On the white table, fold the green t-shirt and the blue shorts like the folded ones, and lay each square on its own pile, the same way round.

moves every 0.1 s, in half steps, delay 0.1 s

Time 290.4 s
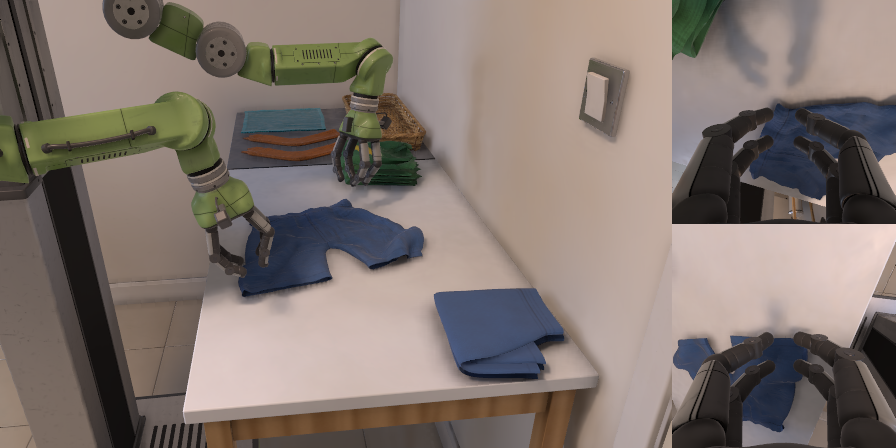C527 R463620452529595508408530474022t519481646i518519647m482519647r482481647e377555411 L507622543486598485568498427024t519520647i518480646m482480647r482520647e440551538

R560484522497498509500 L497492502505476497500
R565484526498498508500 L495492503505474497500
R567486528498498508500 L495494503506474498500
R568488527497500509500 L494494502506474498500
R567490525497500509500 L494494502505474497500
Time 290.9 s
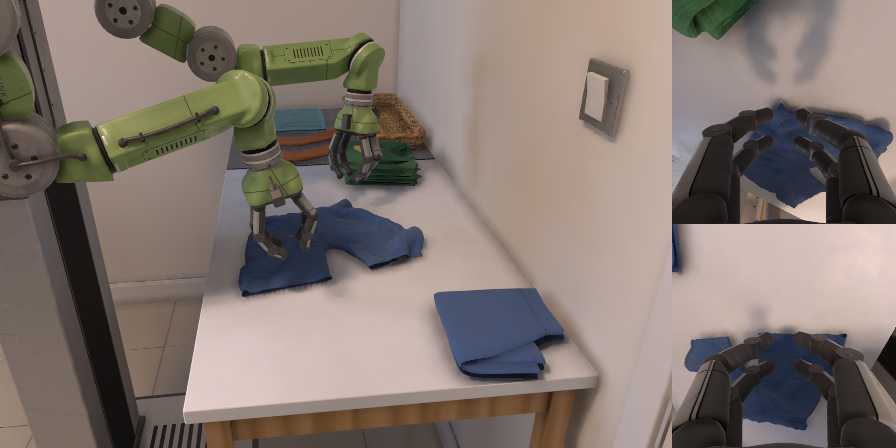C527 R482616459519598506406520472022t519481646i518519647m482519647r482481647e403565426 L506620544492599488585500447024t519520647i518480646m482480647r482520647e435553536

R563492525498498508500 L494496502505474497500
R557496524497498507500 L494498502505474497500
R556498523497498507500 L493498500506474498500
R552500523 L493498500504472499500
R550500522499500503500 L494500502504474499500
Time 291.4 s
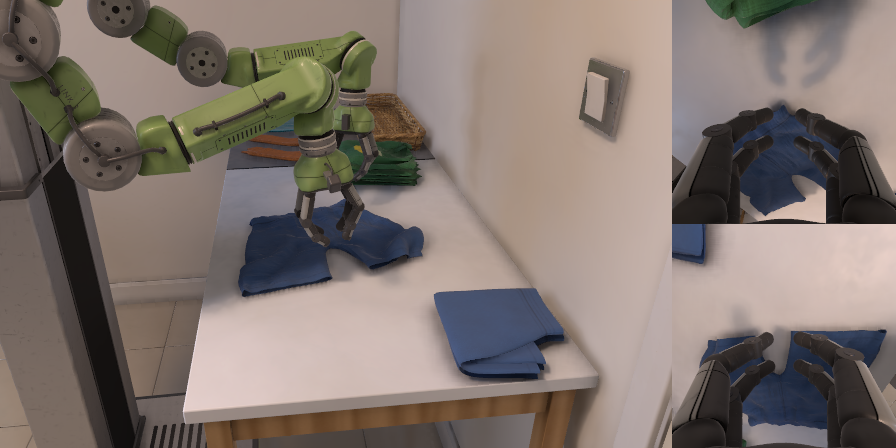C527 R499615466511599503405512470022t519481646i518519647m482519647r482481647e423566435 L505619545497600492596500470024t519520647i518480646m482480647r482520647e430556535

R550500522498500504500 L494500502503474501500
R550502522498498504500 L494500502503474501500e494496499
R548504521499498503500 L494500502504474499500
R548504521499500503500 L493500500504476499500
R547504519499500503500 L492502498503476501500
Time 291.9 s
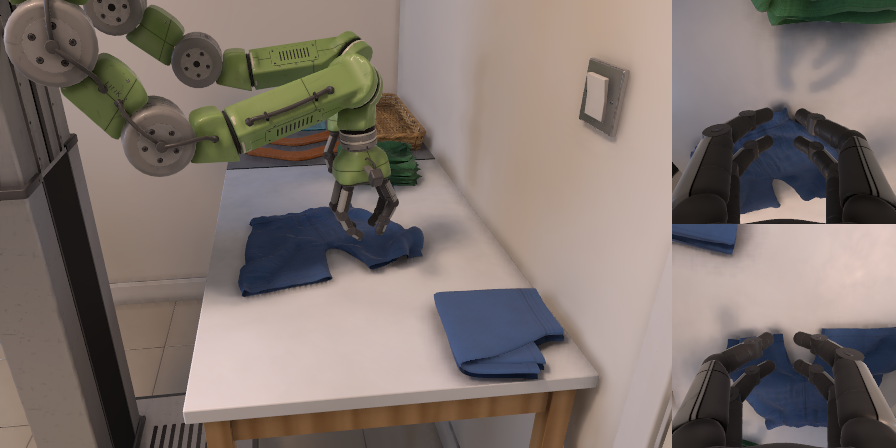C527 R512616472508600502405508469022t519481646i518519647m482519647r482481647e437563440 L504619546499600495600501493024t519520647i518480646m482480647r482520647e428556535

R545504520499498503500 L493502500503476501500
R542506520499498503500 L494502502502478499500
R541506518499500503500 L493502500502480499500
R538508518499500503500 L493504500503480501500
R536508517 L493504500503480501500
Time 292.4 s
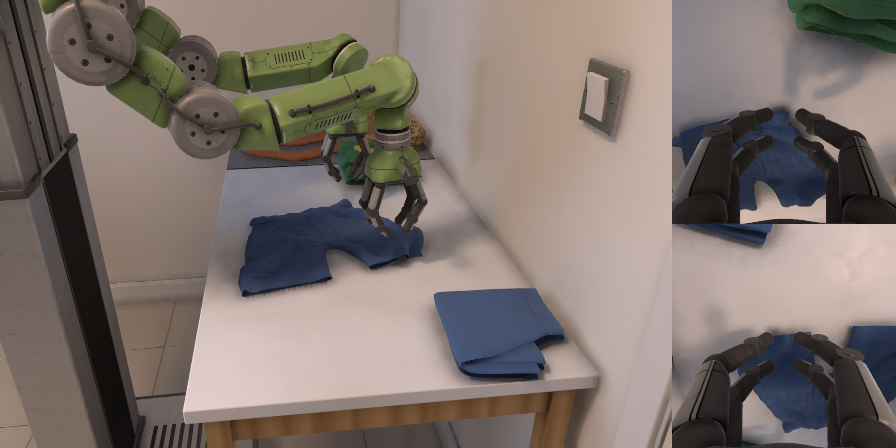C527 R525619478503600501405503468022t519481646i518519647m482519647r482481647e454558448 L502621546500600497599500517024t519520647i518480646m482480647r482520647e426557534

R534508516499498503500 L494502499503482501500
R532508515 L493502497503484501500
R531508513 L494504499502484499500
R528510513500500500500 L493504500502484499500
R522508512e533492514 L493502500503488501500e500500500
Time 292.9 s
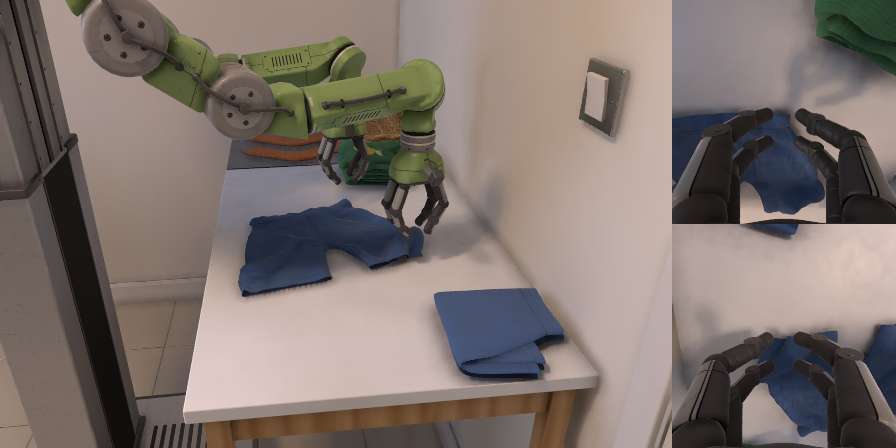C527 R535622482501600500405501468022t519481646i518519647m482519647r482481647e465553452 L501622546500600499594500533024t519520647i518480646m482480647r482520647e424558534

R512502507500500500500 L497502499501494502500
L499498498500498500500
R499498498
L497498499
Rt500502500i500498500m500498500r500502500 L497500499
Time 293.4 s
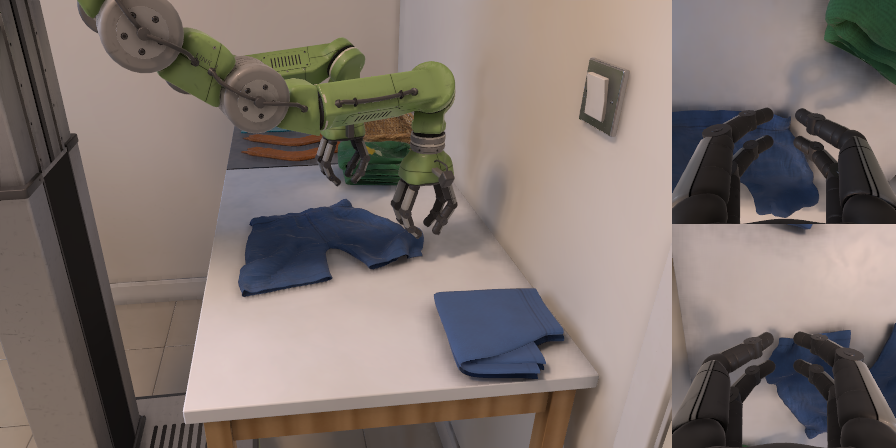C527 R537623484500600500405500468022t519481646i518519647m482519647r482481647e467553453 L501622546500600500593500537024t519520647i518480646m482480647r482520647e424558534

R500504500t500505499i500493498m500493498r500507498 L499506498
R504512502t500502500i500498500m500498500r500502500 L499512498
R507518503t500506498i500491497m500491497r500509497 L498516497
R505520504t500499501i500502501m500502501r500498501 L498520497
R504522502500498500500m500502501r500498501 L499522496
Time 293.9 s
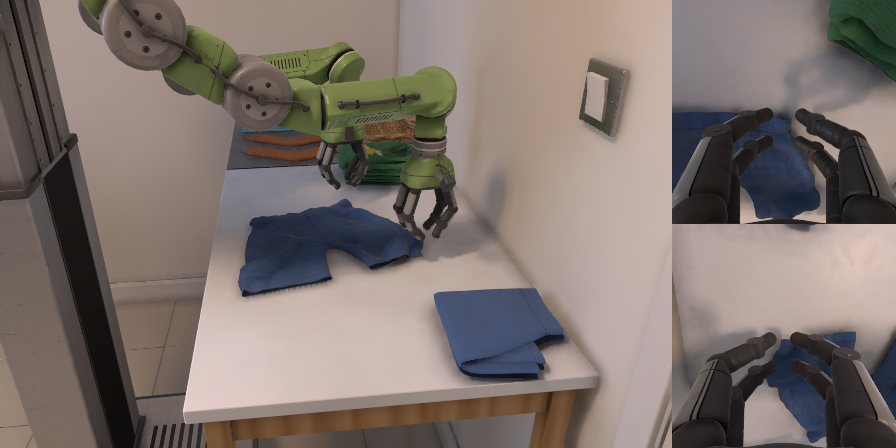C527 R539626484500600500405500468010t519486645i518513645m482513645r482487645e469552454 L500626546500600500593500537024t519520647i518480646m482480647r482520647e424559534

R501522502 L499522496
R500522500 L497524495
R498524501 L497524495
R497522499 L498524497
R495520496 L498520497
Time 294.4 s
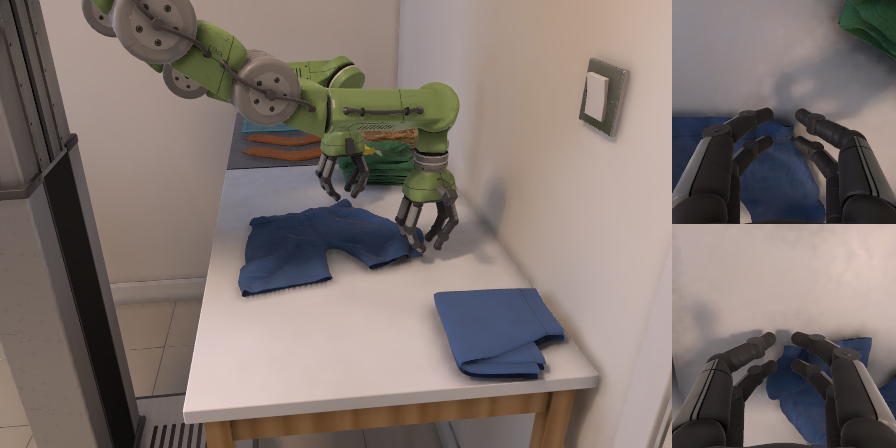C527 R539633485500600500406499467017t519484647i518516647m482516647r482484647e471550455 L501632545500600500593500537024t519520647i518480646m482480647r482520647e425561533

R492518496 L498518497499498498500
R492514496 L499514498
R493506497
R496502498 L499500498
hold
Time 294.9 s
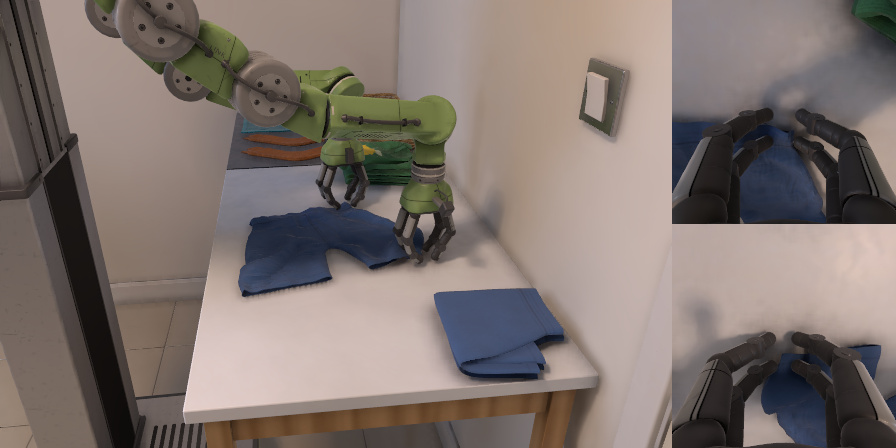C527 R538637484500600500406500467017t519484647i518516647m482516647r482484647e470551455 L501636544500600500593500538024t519520647i518480646m482480647r482520647e425562533

hold
hold
R497500499 L499502498
R497502499 L499504498
L497506499
R499500498 L497506499
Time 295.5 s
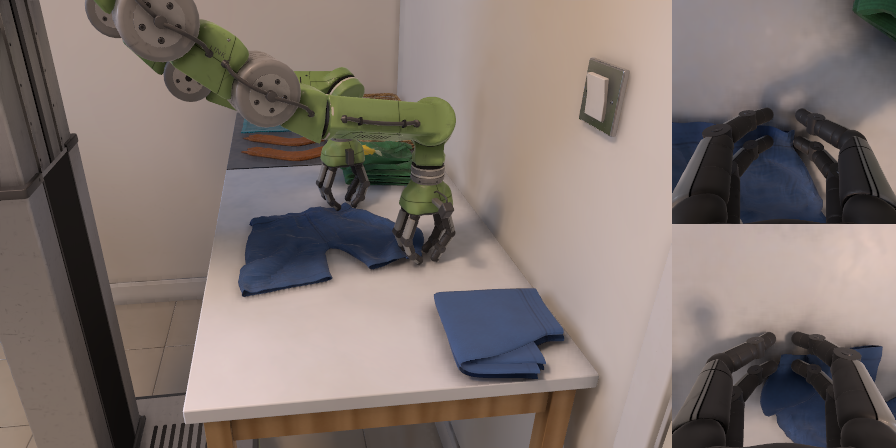C527 R538637484500600500406500467017t519484647i518516647m482516647r482484647e471551455 L501637544500600500593500538024t519520647i518480646m482480647r482520647e425562533

R499502498 L497508499
hold
R500502500
hold
R499502498
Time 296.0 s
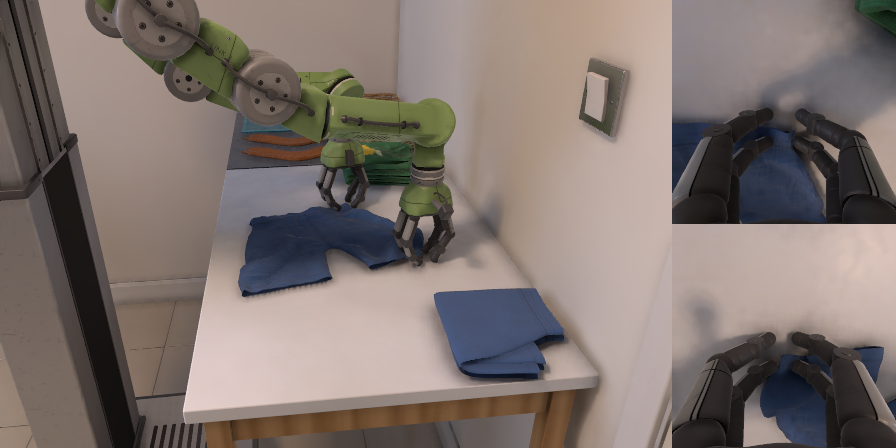C527 R538638484500600500406500467017t519484647i518516647m482516646r482484647e471551455 L501637544500600499593500538024t519520647i518480646m482480646r482520647e425562534

R497504499m500501500
hold
Lm500499502
Rm500501501
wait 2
Rt500501500i500499500m500499501r500501500 Lt500498500i500502500m500502501r500498500
R496504498 Lt500496499i500506499m500506499r500493498
Rt500502500i500497500m500499501r500502500 L494506499t500498500i500502500m500502500r500497500
Rt500503499i500496499m500497500r500504499 Lt500496499i500505498m500505498r500494498
Rt500508497i500489496m500490497r500511496 L494504499t500489496i500515494m500515495r500485494
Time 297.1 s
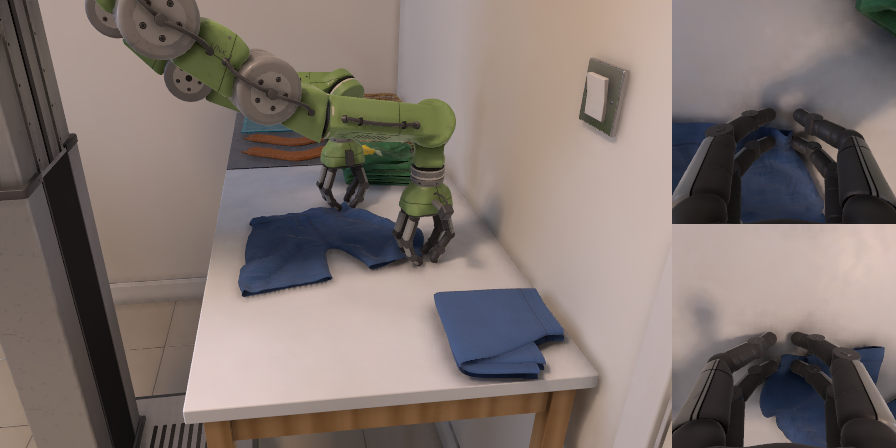C527 R538638485500600500406500467014t519485647i518515647m482515646r482485647e471551455 L500637544500600499593500538017t519517646i518484646m482483646r482516646e425562533

Rt500514494i500481491m500481492r500520491 L494504499t500497500i500502500m500502501r500498500
R496504498t500515493i500479490m500479490r500521490 Lt500496499i500506499m500506499r500493498
Rt500496502i500505503m500503502r500497502 L496500498t500504503i500494504m500494503r500504503
R496502498t500502499i500496499m500492497r500507497 L493502497t500499500i500502500m500502500r500497499
Rt500497503i500505504m500505503r500495503 Lt500490496i500514494m500514495r500485494
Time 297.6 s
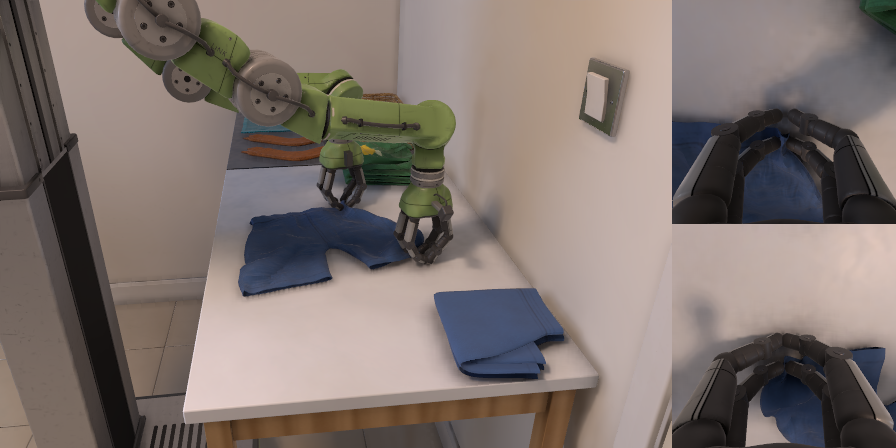C527 R538638485500600500406500467000t519493644i518505643m482508644r482492644e471551455 L500638544500600499593500538005t519511645i518490645m482489644r482511645e424562533

Rt500503499i500495498m500495498r500506498 Lt500498501i500501501m500500502r500498501
Rt500513494i500482491m500481491r500520491 L497502499t500502501i500498501m500498501r500501500
Rt500516491i500476486m500476487r500525486 Lt500492497i500512495m500514495r500484493
R496504498t500512494i500483491m500481491r500520490 Lt500501501i500498502m500498502r500499501
L497506499t500496499i500504499m500505499r500493498
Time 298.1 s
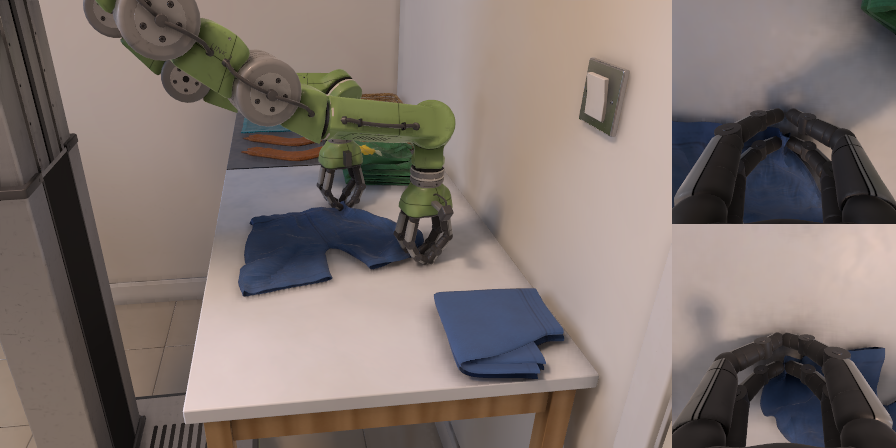C527 R538638484500600500406500467000t519494644i518504644m482508644r482492645e471551455 L500638544500600499593500538000t519507645i518495644m482491644r482510645e424562533

Lt500488494i500516492m500517492r500480490
Rt500513494i500482490m500480490r500521489 Lt500498499i500503499m500503500r500494498
Rt500520489i500473482m500470482r500531481 Lt500490496i500514493m500515494r500482492
Rt500523485i500468477m500465477r500536476 Lt500499502i500501502m500496502r500502501
Rt500524485i500467476m500464476r500537475
Lt500497501i500502502m500496502
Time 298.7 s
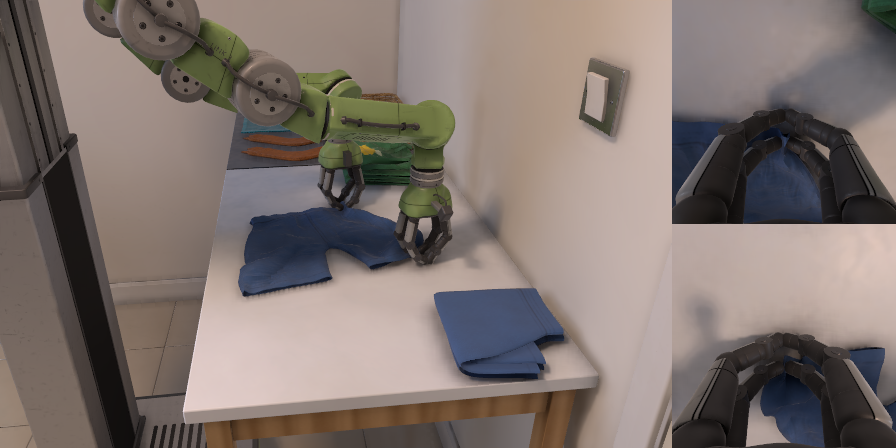C527 R538638484500600500406500467000t519494644i518504644m482508644r482492645e471551455 L500638544501600499593500538000t519507646i518494646m482491645r482511646e424562533

Rr500536475 Lt500495500i500505500
R497506499t499500502i500501503m500505502r500497502 Lt500494500i500506500
Lt500490495i500513494m500509497r500487495
Ri500500503 Lt500479488i500530482m500526487r500471485
R496506498t500503501i500496501 L494508499t500469479i500542468m500538475r500460473
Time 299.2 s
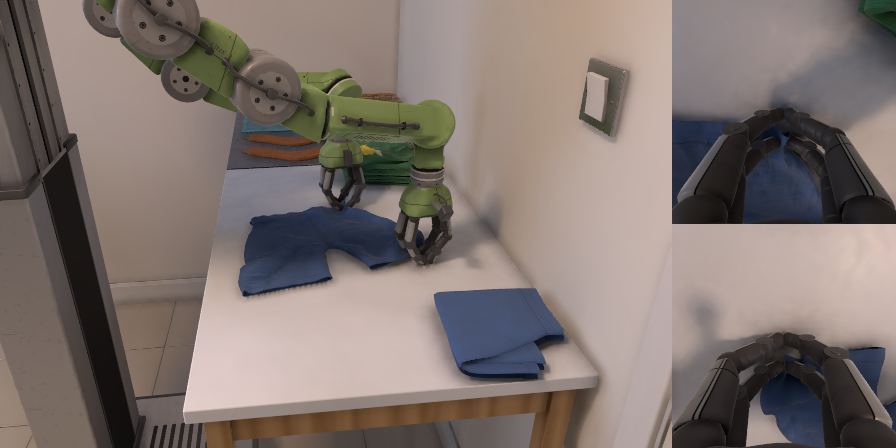C527 R538638485500600500406500467000t518494646i518506646m482509645r482492646e471550455 L500637544501600500593499538000t519506648i518494648m482490646r482510646e424562533

Rt500504500 Lt500469479i500542467m500538474r500460472
Rt500505500i500494500m500502501
R493506497t500506497i500491496m500495498r500507497
Rt500518490i500475486m500478490r500523488 L497508499
R496506498t500528482i500462473m500465479r500536477
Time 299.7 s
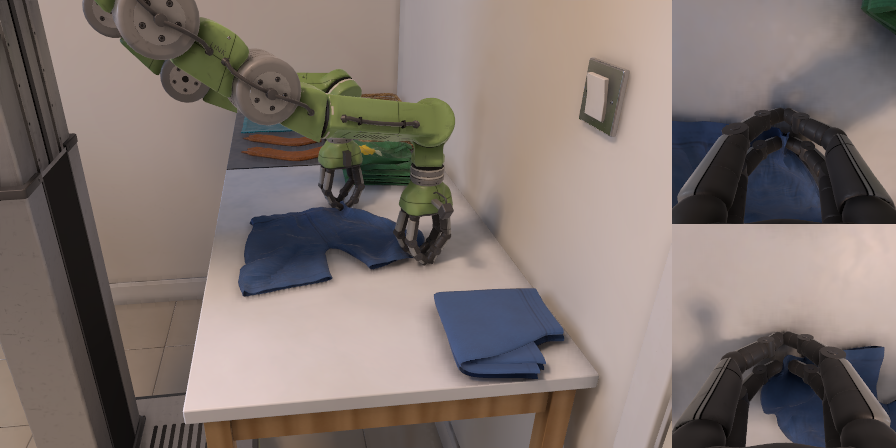C527 R538638485501600499406500467000t518494648i518505648m482510645r482493645e471551455 L499638544501600500593500538000t519504647i518495647m482492645r482509646e424562533

R496504498t500531479i500459468m500463475r500537474 L497506499
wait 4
R497504499
hold
hold
hold
R499500498502498499500e502494499 L497504499
R503496501502498496500 L497502499
R506492501502498496500 L497500499502500499500
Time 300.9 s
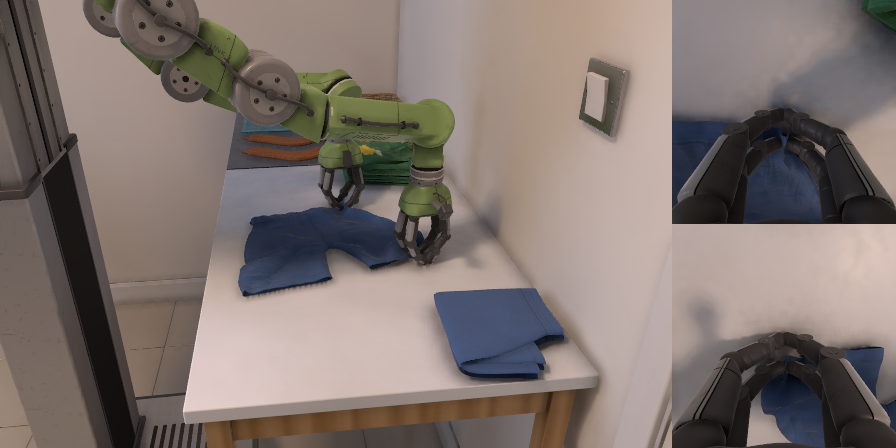C527 R538638484501600500406501466000t518495647i518504647m482509645r482494645e471550455 L499638544500600500593500538000t519504647i518495647m482492645r482509646e424561533

R507488503502496496500 L497496499
R507486503503496493500 L497494499
R507488503503496493500 L497494499
R509488503504494495500 L497492499502500499500
R511488502502492496500 L498492501
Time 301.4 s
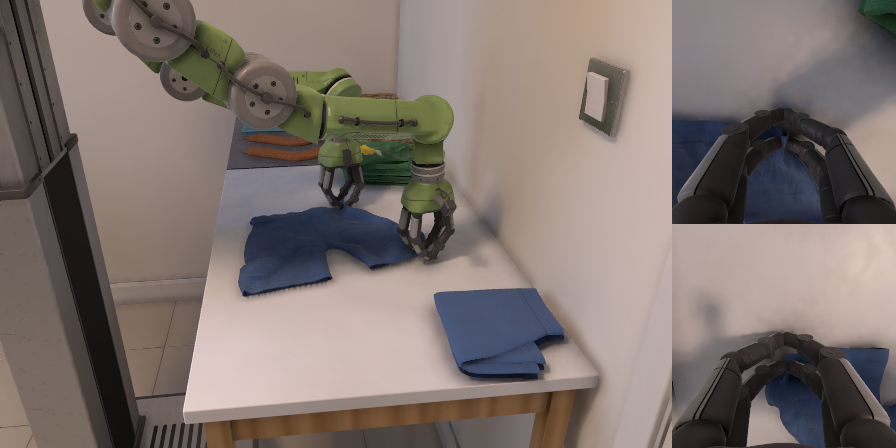C527 R541636485505600502407506464000t518495647i518504647m482509645r482494645e469552454 L499637544501600500593499538000t519504647i518495647m482492645r482509646e423561533

R511488502501492494500 L500492500501502497500
R511488505501492494500 L502490499
R511490505502492496500 L499490498
R509490503502492496500 L497492499
R508492502502494496500 L497494499502500499500
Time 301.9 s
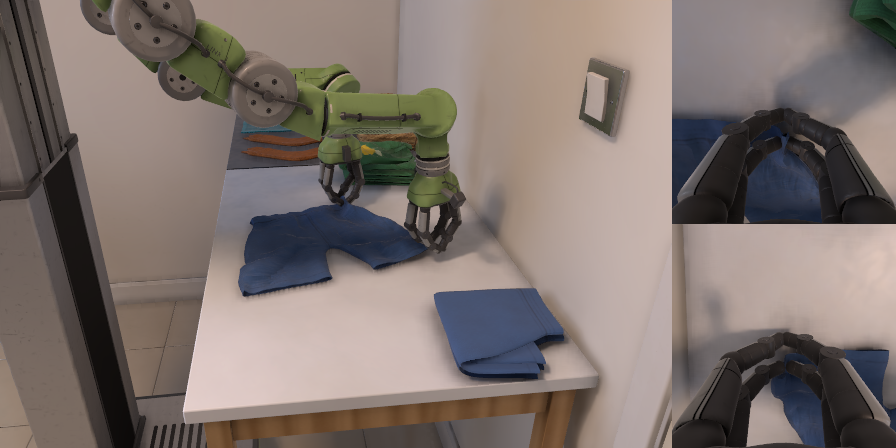C527 R544633487509599505410510457000t518495647i518504647m482509645r482494645e470551455 L500634544502600501593497537000t519504647i518495647m482492645r482509646e422561533

R510494501502494496500 L499492498
R508494502502494496500 L499494498
R507494503502496496500 L500496500
R503496501 L498496501
hold
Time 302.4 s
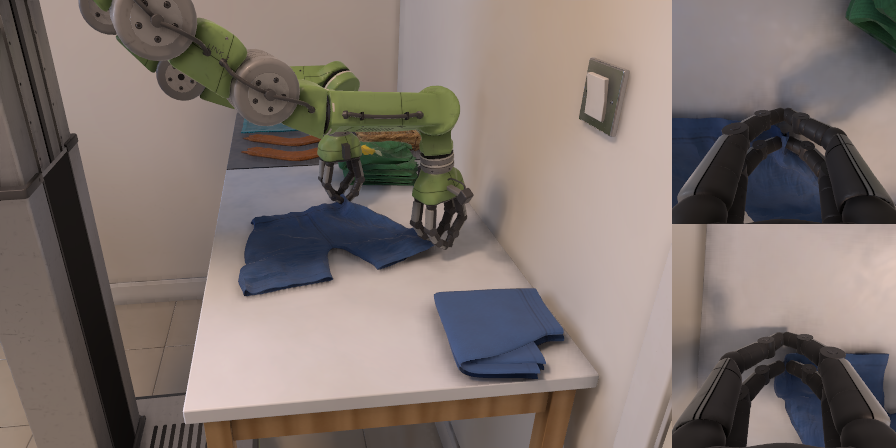C527 R547631488512599507413514452000t518495647i518504647m482509645r482493645e470550454 L500633544503600502593497537000t519504647i518495647m482492645r482509646e422561533

hold
hold
R496490498 L498494497501500497500
R493480497501502497500 L496490498
R492476496 L494488499502500496500
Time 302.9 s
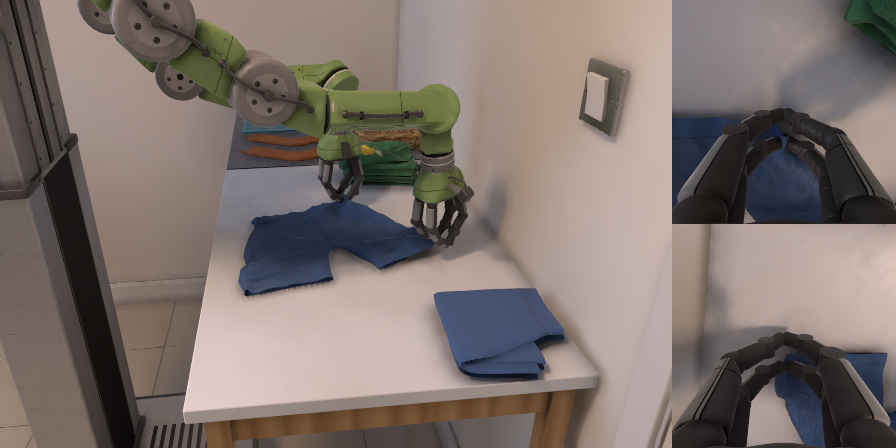C527 R547629488513599507413515453000t518495647i518504647m482509645r482493645e469552454 L500632544504600502593496537000t519504647i518495647m482492645r482509646e421561533

R489474495501502497500 L493488497502500496500
R489472495 L492488496502500496500
R487474494502502499500 L493486497
R487474494501504497500 L492486496501500497500
R486472493501504497500 L492486496501500494500
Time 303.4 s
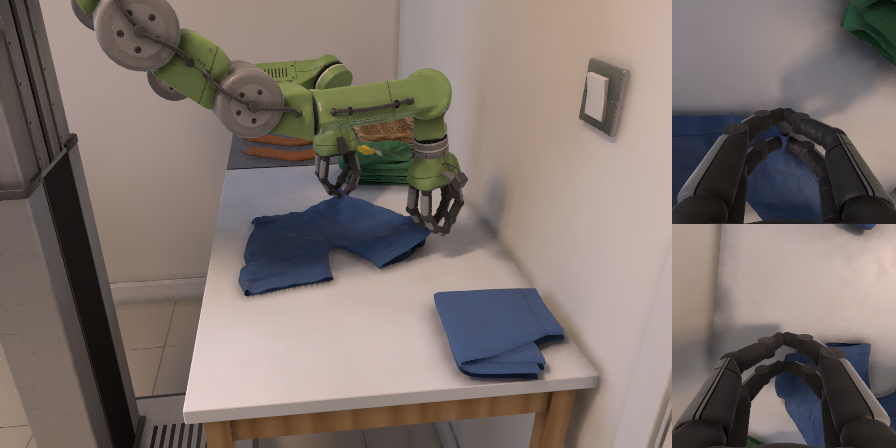C527 R545623487515599508413517455000t518495647i518504647m482509645r482493645e465554452 L498629543507600503593493537000t519504647i518495647m482492645r482509646e418561532

R483470492501504497500 L487486494501500494500
R477470491r500537474 L487484494501500494500
R476470489501502497500 L487486494502498496500
R476470489502504496500 L486486493502498496500
R473472489 L486484493501500494500
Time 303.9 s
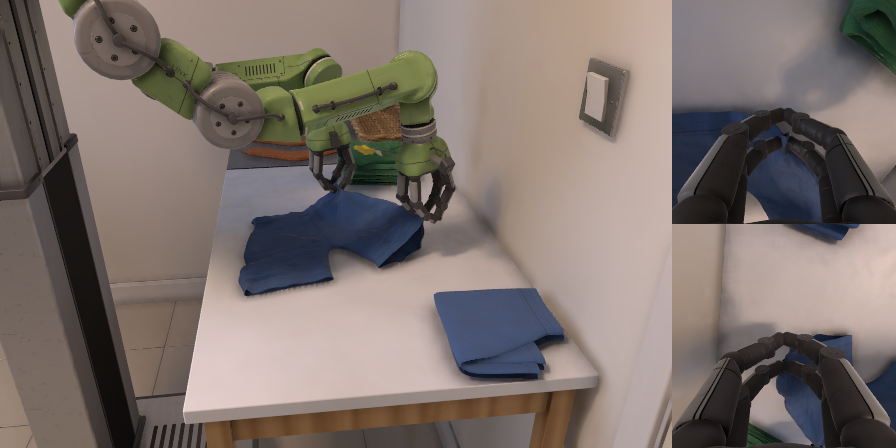C527 R539614484519598508412521458000t518495647i518504647m482509645r482493645e456558449 L495625542512599505592487538000t519504647i518495647m482492645r482509646e411561531

R469472487501504497500 L483486492503500493500
R467472486501504497500 L480486492504500495500
R464474486501504497500 L480486492502500496500
R463474484501504497500 L479488490501500494500
R460476483502504496500 L478488488501500494500
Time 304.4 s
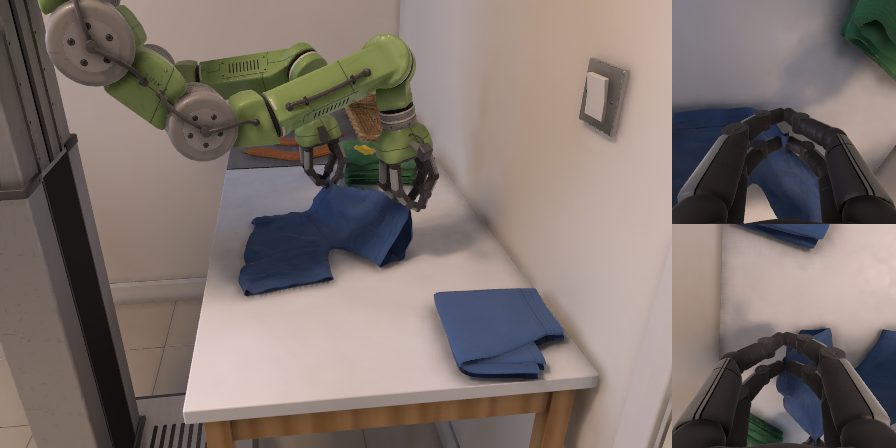C527 R531608481522597508411523461000t518495647i518504647m482509645r482493645e449560446 L491622540516598507591482537000t519504647i518495647m482492645r482509646e405560531

R457478483 L476488489503500493500
R455480482501504497500 L474490491503500493500
R455482482499504496500 L473492489502500496500
R453486481501504497500 L472492487501500494500
R452488479501504497500 L472492487503500493500
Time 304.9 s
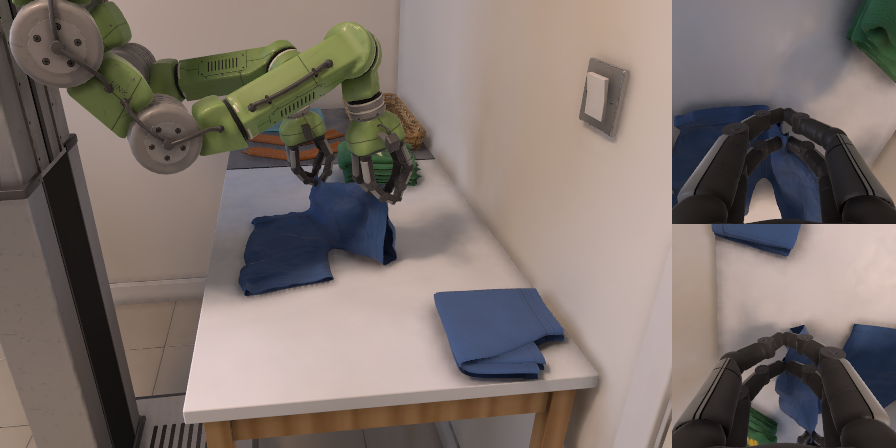C527 R518602475526596509410528465000t518495647i518504647m482509645r482493645e435564440 L484619537522597509590476537000t519504647i518495647m482492645r482509646e393559531

R450490478502504496500 L472494487503500493500
R450494478502504496500 L472494487503500493500
R448496477501504497500 L469498487501498494500
R448498480501504497500 L469500487501498494500
R448502480501504497500 L472500487503500493500
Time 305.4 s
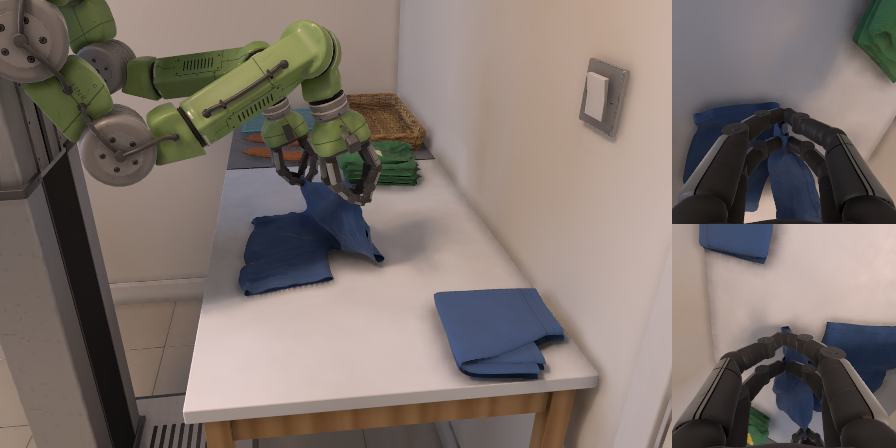C527 R505600470530595509410532469000t518495647i518504647m482509645r482493645e420565433 L477618533528595512588470537000t519504647i518495647m482492645r482509646e382558533

R450506478501504497500 L472500487503500493500
R453508481502504496500 L473502489502500496500
R471506488 L484502494501500497500
R489502495 L493500497
hold
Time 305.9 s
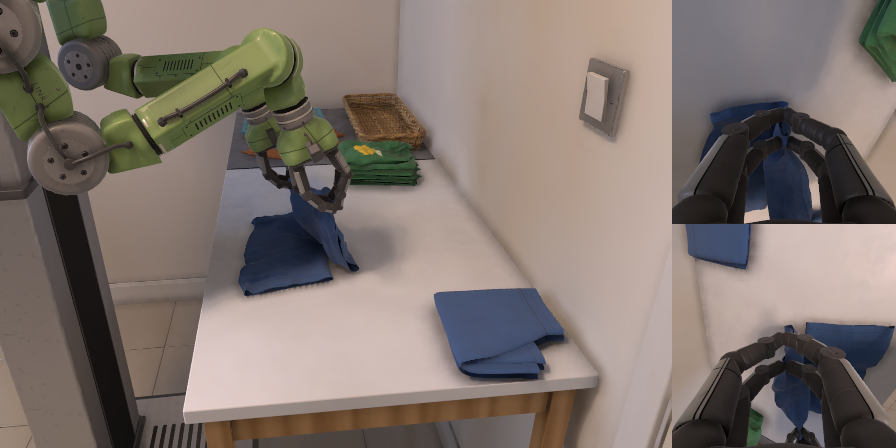C527 R495601466533594509410534472000t518495647i518504647m482509645r482493645e409565428 L471618531531594513587466536000t519504647i518495647m482492645r482509646e376556536

hold
hold
L500500500
hold
R500500500 L500502500
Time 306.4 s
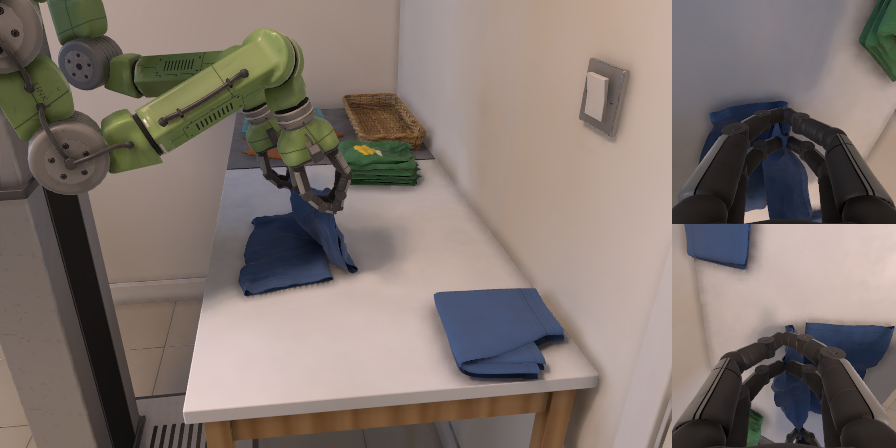C527 R496601466533594509410534472000t518495647i518504647m482509645r482493645e409565428 L472618531531594513587466536000t519504647i518495647m482492645r482509646e376556536

hold
hold
hold
hold
R478506493501504497500 L488500493503500498500
R458514484499506496500e474496486 L476500489504500495500e476500521
